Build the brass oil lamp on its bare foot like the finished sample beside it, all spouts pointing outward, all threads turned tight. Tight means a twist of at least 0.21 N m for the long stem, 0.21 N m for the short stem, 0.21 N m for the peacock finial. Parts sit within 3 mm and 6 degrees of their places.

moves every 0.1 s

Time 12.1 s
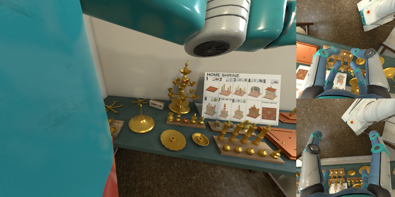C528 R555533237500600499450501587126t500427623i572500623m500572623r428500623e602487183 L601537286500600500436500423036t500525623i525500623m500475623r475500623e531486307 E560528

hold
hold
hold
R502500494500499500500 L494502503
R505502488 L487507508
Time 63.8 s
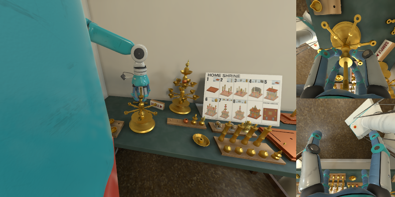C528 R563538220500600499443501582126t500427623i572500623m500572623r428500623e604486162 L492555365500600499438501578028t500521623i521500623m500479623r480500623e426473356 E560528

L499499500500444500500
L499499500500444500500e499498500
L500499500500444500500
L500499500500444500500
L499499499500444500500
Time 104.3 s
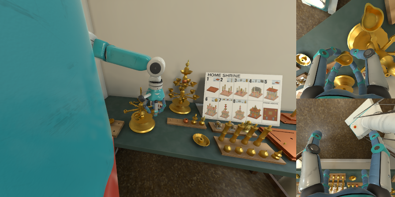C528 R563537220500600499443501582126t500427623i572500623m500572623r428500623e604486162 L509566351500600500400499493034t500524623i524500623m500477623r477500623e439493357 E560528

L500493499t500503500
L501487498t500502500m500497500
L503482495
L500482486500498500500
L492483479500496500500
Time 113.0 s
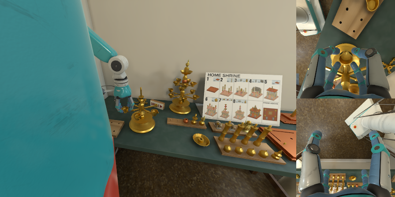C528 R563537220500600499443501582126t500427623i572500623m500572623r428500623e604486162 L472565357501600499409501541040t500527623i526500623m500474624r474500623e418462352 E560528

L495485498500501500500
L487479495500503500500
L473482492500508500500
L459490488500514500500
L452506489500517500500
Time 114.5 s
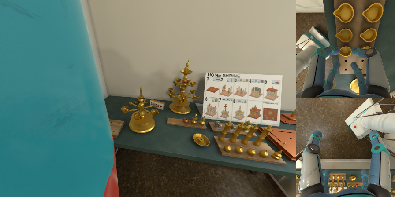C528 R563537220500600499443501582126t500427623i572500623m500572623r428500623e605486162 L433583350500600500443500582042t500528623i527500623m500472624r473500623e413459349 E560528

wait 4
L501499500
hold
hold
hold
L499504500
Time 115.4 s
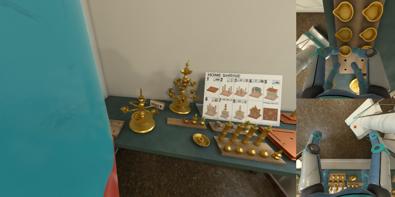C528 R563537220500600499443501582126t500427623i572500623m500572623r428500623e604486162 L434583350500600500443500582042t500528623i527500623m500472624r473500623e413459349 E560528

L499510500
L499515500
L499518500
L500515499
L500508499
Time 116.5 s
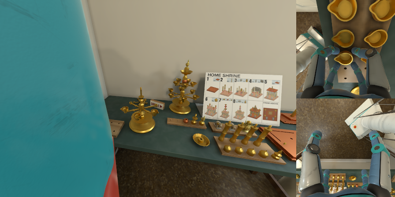C528 R563537220500600499443501582126t500427623i572500623m500572623r428500623e604486162 L434592350500600500443500582041t500527623i527500623m500473623r473500623e410469348 E560528

Lt500495500i496500500m500506500
Lt500495500i496500500m500505500r505500500
Lt500495500i496500500m500505500r505500500
Lt500495500i496500500m500505500r505500500
Lt500501500i501500500m500501500r505500500
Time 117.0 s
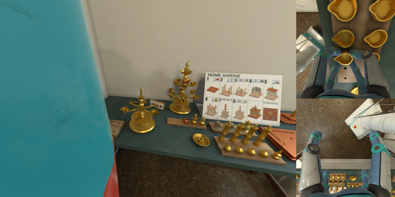C528 R563537220500600499443501582126t500427623i572500623m500572623r428500623e604486162 L434592350500600500443500582029t500521624i523500623m500479624r479500623e410469348 E560528

Lt500497499i497500499m500504498r503500499
Lt500493497i491500497m500510496r508500497
Lt500490496i487500495m500513495r511500495
Lt500492497i490500496m500511496r509500496
L499496500
L500491501
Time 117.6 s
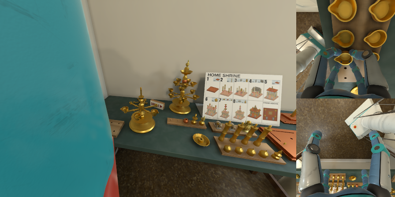C528 R563537220500600499443501582126t500427623i572500623m500572623r428500623e605486162 L434591350500600500443500582027t500520623i522500623m500480623r481500623e411468348 E560528

L502482504i490500496m500511495
L505474509500498500500t500492496r510500495
L512469521500489500500
L519467533500478500500i489500496
L526467539500471500500t500491496i488500495m500513494r511500495
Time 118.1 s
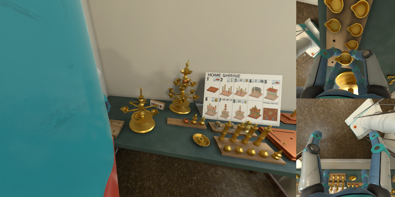C528 R563537220500600499443501582126t500427623i572500623m500572623r428500623e604486162 L440576362500600500426500567027t500520623i522500623m500480623r481500623e416455350 E560528

L530467540500468500500t500490496i487500495m500514494r512500495
L534467538499466500500
L538469535499466499500i487500494
L542472532500466499500
L545474529500466500500
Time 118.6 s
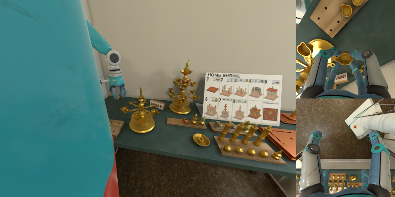C528 R563537220500600499443501582126t500427623i572500623m500572623r428500623e604486162 L461560382501600499400501509027t500520623i521500623m500480623r481500623e420453351 E560528

L549477525500466500500
L552480520500467500500
L555485513500466500500
L558489506501466500500
L558496496501466500500
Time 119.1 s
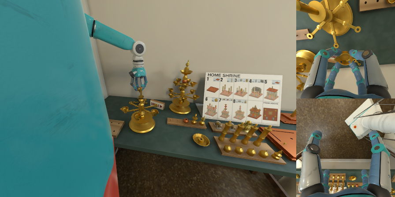C528 R563537220500600499443501582126t500427623i572500623m500572623r428500623e604486162 L492551389501600499414500448027t500520623i521500623m500480623r481500623e429471357 E560528

L557501488500466500500
L551507479500467500500
L543510473500470500500
L527511470500476500500
L512510472500482499500
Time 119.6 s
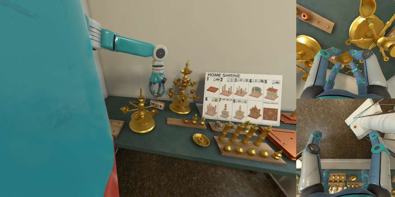C528 R563537220500600499443501582126t500427623i572500623m500572623r428500623e604486162 L514556376500600499453499412027t500520623i521500623m500480623r481500623e445485360 E560528

L500506481500490499500
L494502491e495496500
L495499497
hold
hold
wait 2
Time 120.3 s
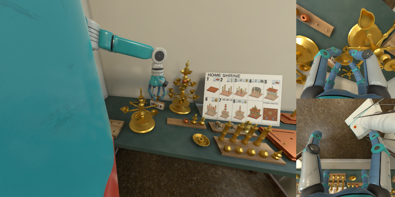C528 R563537220500600499443501582126t500427623i572500623m500572623r428500623e604486162 L513558373501600499458500409027t500520623i521500623m500480623r481500623e443485360 E560528

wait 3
L499501499
L499504499
L499508499
L499510500
L498509500
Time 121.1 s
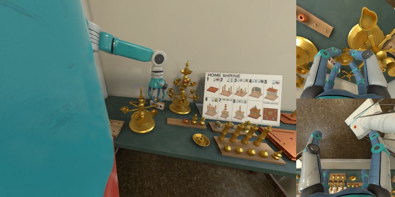C528 R563537220500600499443501582126t500427623i572500623m500572623r428500623e604486162 L513561372501600499458499409027t500520623i521500623m500480623r481500623e444487359 E560528

L498507500
L499507499
L500506499
L500505500
L500503500
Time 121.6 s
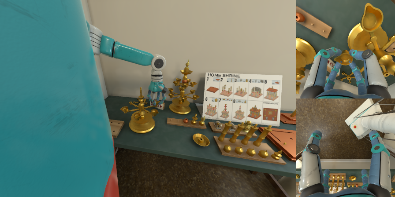C528 R563537220500600499443501582126t500427623i572500623m500572623r428500623e604486162 L513565372501600499458499409027t500520623i521500623m500480623r481500623e444490359 E560528

hold
hold
hold
L499499500500499501500t500495498i494500497m501507497r506500497
Lt500501500i499500500m500501500r501500500
L499499500500500500500t500502500i501500500m500499500r498500500
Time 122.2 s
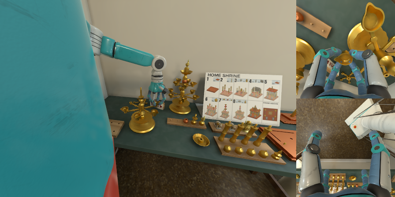C528 R563537220500600499443501582126t500427623i572500623m500572623r428500623e604486162 L513566373500600499459499409028t500521623i522500623m500479623r480500623e445490359 E560528

Lt500503500i502500500m500497500r497500500
Lt500503500i504500500m500496500r496500500
L500498499t500505500i506500500m500494500r494500500
L500495499
L500492500t500503500i502500500r496500500
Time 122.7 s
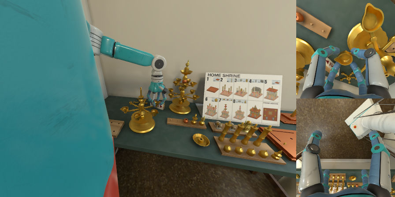C528 R563537220500600499443501582126t500427623i572500623m500572623r428500623e604486162 L513566372500600499458499409039t500526623i528500623m500474623r475500623e444490359 E560528

L503487502
L505482506500501500500
L500479515500503500500
L492478524500505500500
L474479525500507500500
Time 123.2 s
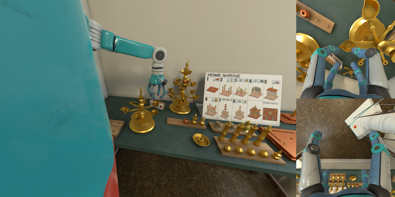C528 R563537220500600499443501582126t500427623i572500623m500572623r428500623e604486162 L512557379500600499454499411042t500527623i528500623m500472623r473500623e444485360 E560528

L457483521500508500500
L446490514500509500500
L441497507500510500500
L440504501500510500500
L440511495500510500500
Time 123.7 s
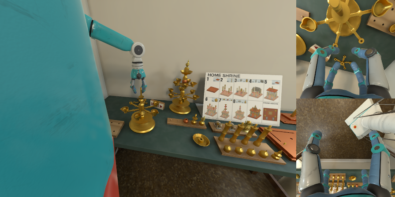C528 R563537220500600499443501582126t500427623i572500623m500572623r428500623e604486162 L484554386500600499440499420042t500527623i528500623m500472623r473500623e426468356 E560528

L442517489500510500500
L444521485500510500500
L448525482500510500500
L451528479500509500500
L454531477500509500500
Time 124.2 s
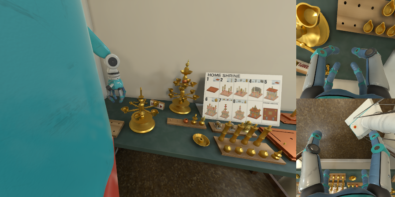C528 R563537220500600499443501582126t500427623i572500623m500572623r428500623e604486162 L457565379500600500427500431042t500527623i528500623m500472623r473500623e418455351 E560528

L457531475500510500500
L465529476500508500500
L473525479500506500500
L483518486500504500500
L490510492
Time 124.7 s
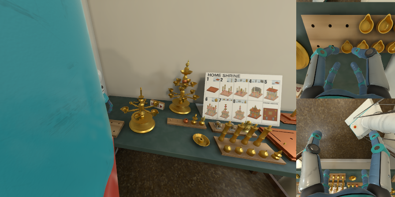C528 R563537220500600499443501582126t500427623i572500623m500572623r428500623e605486162 L437581366501600500418500443042t500527623i528500623m500472623r473500623e414461350 E560528

L495503496
L499500498
hold
hold
hold
hold
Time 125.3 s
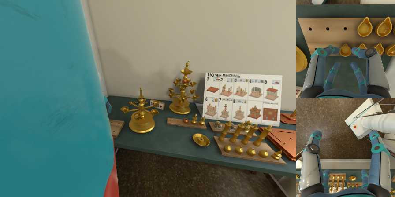C528 R563537220500600499443501582126t500427623i572500623m500572623r428500623e604486162 L436583365500600500418500443042t500527623i528500623m500472623r473500623e414461349 E560528

L500504500
L500510500
L499515501
L499518501
L499515500
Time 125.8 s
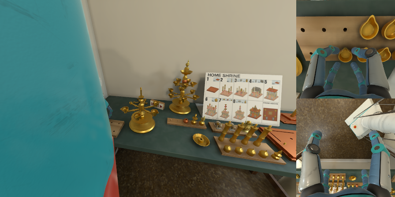C528 R563537220500600499443501582126t500427623i572500623m500572623r428500623e604486162 L436590365500600499418500443042t500527623i528500623m500472623r473500623e412469349 E560528

L500508500
L500502500
hold
hold
Lt500494500i495500500m500506500r505500500
hold
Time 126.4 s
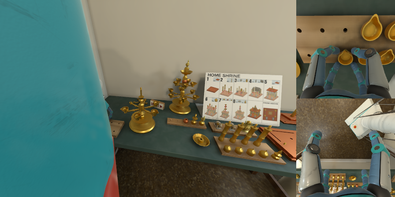C528 R563537220500600499443501582126t500427623i572500623m500572623r428500623e604486162 L436592365500600500418500443037t500525623i526500623m500474624r474500623e412471349 E560528

Lt500494500m500506500r505500500
Lt500494500i495500500m500506500r505500500
Lt500494500i495500500m500506500r505500500
Lt500500499m500501499r505500500
Lt500497498i497500499m500505498r503500499
Lt500493497i493500497m500510496r507500497
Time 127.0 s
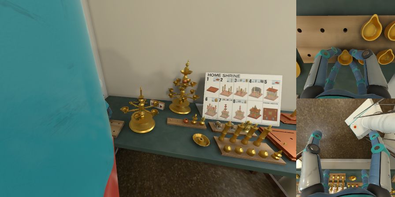C528 R563537220500600499443501582126t500427623i572500623m500572623r428500623e604486162 L436592365500600500418500443029t500521623i522500624m500478624r479500624e412471349 E560528

Lt500489496i488500494m500515494r512500494
Lt500489496i487500494m500516493r513500494
L500498500
L500495500
L500488501
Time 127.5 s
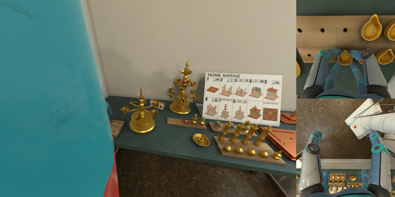C528 R563537220500600499443501582126t500427623i572500623m500572623r428500623e604486162 L436591365500600500418500443027t500519623i521500623m500479623r480500623e412471349 E560528

L501479502
L505473506500509500500
L510472512500525500500
L516472516500538500500
L520471518500545500500
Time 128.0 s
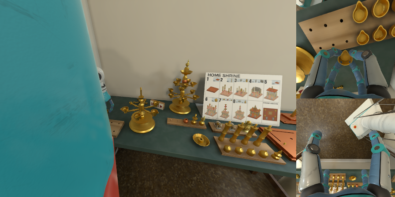C528 R563537220500600499443501582126t500427623i572500623m500572623r428500623e604486162 L440578370500600500404500473026t500519623i521500623m500479623r480500623e415459350 E560528

L523471517499548500500
L526472516499549500500
L528474515500549500500
L531476512500549500500
L533479509500549499500
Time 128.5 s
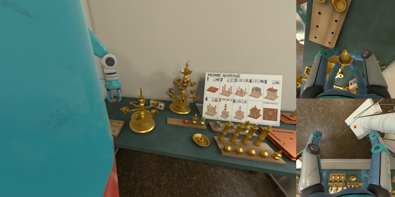C528 R563537220500600499443501582126t500427623i572500623m500572623r428500623e604486162 L455564378500600499420501561026t500519623i521500623m500479623r480500623e419453351 E560528

L535483506500548499500
L535487502500545500500
L532492499501540500500
L525496497501529500500
L517498496500516500500
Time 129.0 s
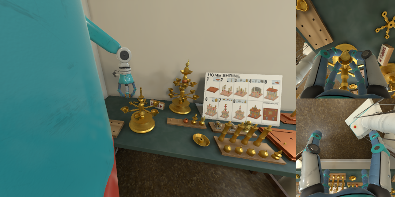C528 R563537220500600499443501582126t500427623i572500623m500572623r428500623e604486162 L473558379500600500485501599026t500519623i521500623m500479623r480500623e420461353 E560528

L510499497500506500500
hold
L500498500500500499500
L499498500
L499499500500500500500
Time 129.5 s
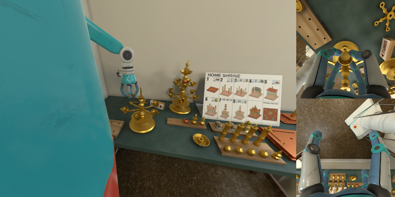C528 R563537220500600499443501582126t500427623i572500623m500572623r428500623e604486162 L476558379501600499491501600026t500519623i521500623m500479623r480500623e421463354 E560528

L499500500
L499503500
L499506500
L499509499
L499510499
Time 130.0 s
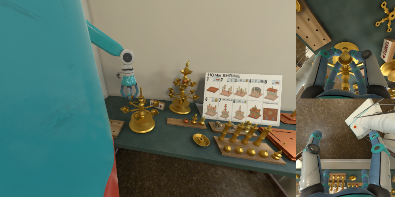C528 R563537220500600499443501582126t500427623i572500623m500572623r428500623e604486162 L475561379501600499491501600026t500519623i521500623m500479623r480500623e421466354 E560528

L499508500e501506501
L500506500e502502501
L500506500e502504501
L499506499e499507500
L499504500e498505499
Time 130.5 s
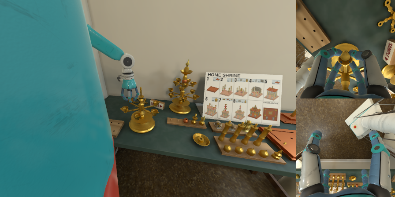C528 R563537220500600499443501582126t500427623i572500623m500572623r428500623e604486162 L475565379501600499491501600026t500519623i521500623m500479623r480500623e422468354 E560528

L499502500e500503500
hold
hold
hold
L500499500500499499500t500492497i491500497m500511496r510500496
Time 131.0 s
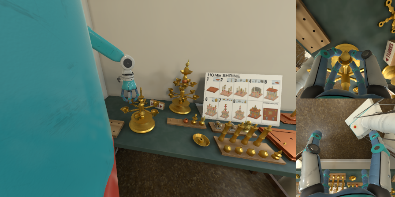C528 R563537220500600499443501582126t500427623i572500623m500572623r428500623e604486162 L475566379501600499491501600026t500519623i521500623m500479623r480500623e422470354 E560528

Lt500497499i497500499m500504499r503500499
Lt500501500i501500500m500499500r499500500
Lt500502500i502500500m500498500r498500500
Lt500503500i503500500m500497500r497500500
L499498500t500504500i504500500m500496500r496500500
L499496500t500507500i506500500m500495500r494500500
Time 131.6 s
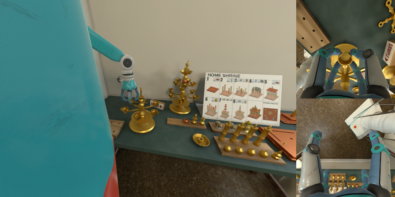C528 R563537220500600499443501582126t500427623i572500623m500572623r428500623e604486162 L475566379501600499490501600033t500523624i524500623m500476624r477500623e422469354 E560528

L499493500t500505499i503500500m500496499
L496487502i502500500r497500500
L489482504
L473483502500495500500
L459489498500490500500
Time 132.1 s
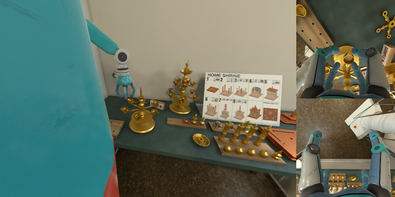C528 R563537220500600499443501582126t500427623i572500623m500572623r428500623e604486162 L467559380501600500485501599042t500528623i527500623m500472623r472500623e420459353 E560528

L452497488500487500500
L450506479500486500500
L450515476500485501500
L452523478500485501500
L454530482500485500500
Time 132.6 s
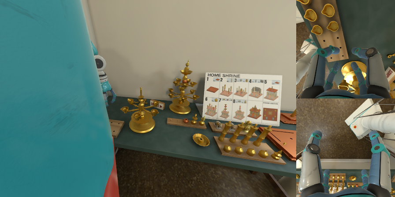C528 R563538220500600499443501582126t500427623i572500623m500572623r428500623e604486162 L440567370500600500458500591042t500528623i528500623m500472623r472500623e420446349 E560528

L458533487499486500500
L465532493499488500500
L473528497500491500500
L482519499501495500500
L489510500500498501500
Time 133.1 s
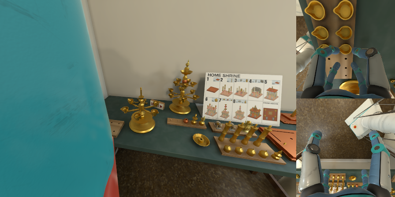C528 R563537220500600499443501582126t500427623i572500623m500572623r428500623e605486162 L426582367501600500444501583042t500528623i528500623m500472623r472500623e414458349 E560528

L495504501
L499500501500500500500
hold
hold
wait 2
L500504500
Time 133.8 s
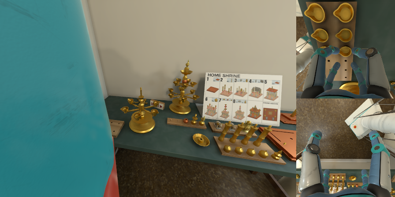C528 R563537220500600499443501582126t500427623i572500623m500572623r428500623e604486162 L425583367500600499443501582042t500528623i528500623m500472623r472500623e413460349 E560528

L500509500
L500515500
L500519500
L500515499
L499508500
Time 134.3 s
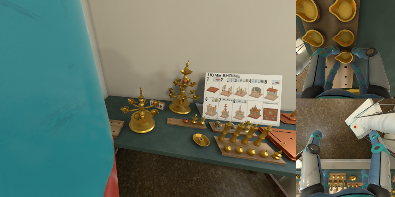C528 R563537220500600499443501582126t500427623i572500623m500572623r428500623e605486162 L425591367500600499443501582042t500528623i528500623m500472623r472500623e411468348 E560528

L499502500
hold
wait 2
Lt500496500i495500500m500504500r505500500
hold
Lt500496500i495500500m500504500r505500500
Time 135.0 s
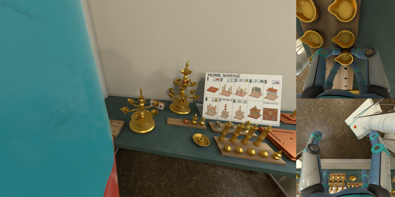C528 R563537220500600499443501582126t500427623i572500623m500572623r428500623e604486162 L425592367500600499443501582037t500525623i525500623m500474623r475500623e411469348 E560528

Lt500496500i495500500m500505500r505500500
Lt500496500i495500500r505500500
Lt500496500i495500500m500505500r505500500
Lt500500501i500500499m500505500r501500499
Lt500498499i496500498m500503499r505500498
Lt500495498i490500496m500507497r510500496
Lt500491496i485500494m500512494r515500494
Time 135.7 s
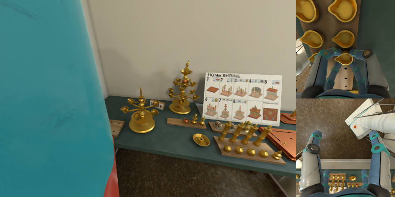C528 R563537220500600499443501582126t500427623i572500623m500572623r428500623e604486162 L425592367500600499443501582029t500521623i521500623m500479623r479500623e411469348 E560528

L500498500t500491496i485500494m500513494
L500495500r514500494
L500488501m500512495
L502478502
L508470505500491500500
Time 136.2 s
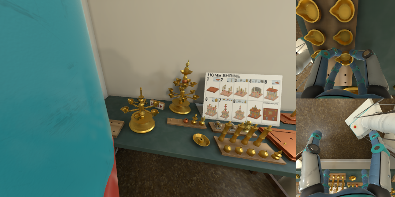C528 R563537220500600499443501582126t500427623i572500623m500572623r428500623e605486162 L425588367500600499443501582027t500520623i520500623m500480623r480500623e412464349 E560528

L515467510500475500500
L520467513500462500500
L524467515500455500500
L527468515500453500500
L529469515500452500500
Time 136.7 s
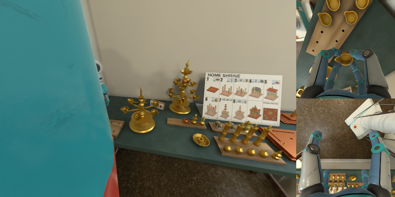C528 R563537220500600499443501582126t500427623i572500623m500572623r428500623e604486162 L437569375500600499404500527027t500520623i520500623m500480623r480500623e418450349 E560528

L531471514500451499500
L533473514500451499500
L535476513500451500500
L537479513500451500500
L539483511500451500500
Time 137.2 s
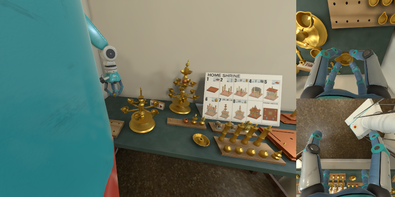C528 R563537220500600499443501582126t500427623i572500623m500572623r428500623e604486162 L455556382500600499421500439027t500520623i520500623m500480623r480500623e421447350 E560528

L540486510500451500500
L541490509500450500500
L543495507500451499500
L543501505500451499500
L542505503500451500500e519539512
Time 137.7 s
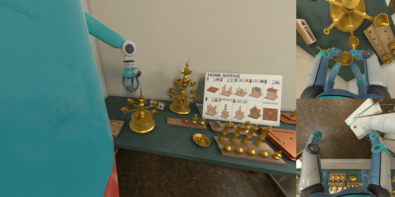C528 R563537220500600499443501582126t500427623i572500623m500572623r428500623e604486162 L479552387501600499501499400027t500520623i520500623m500480623r480500623e423465355 E560528

L539508500500456500500
L534510499500462500500
L524511498500473500500
L515508498501486500500
L508504499i487501494r514501493
